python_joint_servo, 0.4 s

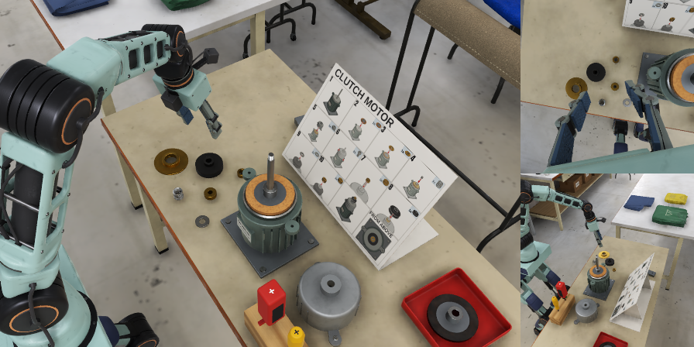R joints 7 18 44 107 -22 46 23, 474 251 259, 24 11 -96, 41 -91 0, 68. Torso joints 307. Base. Camera 140 -520 1130, 33 52 -79, 84 -54 0
arm.servo_j([0.121, 0.321, 0.773, 1.874, -0.376, 0.800, 0.408])
arm.gripper.move(0.068)
torso.move(0.307)
base.move(0.000, 0.000, 0.000)

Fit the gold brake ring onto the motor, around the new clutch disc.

arm.servo_j([-0.159, 0.527, 0.663, 1.795, -0.551, 0.813, 0.799])
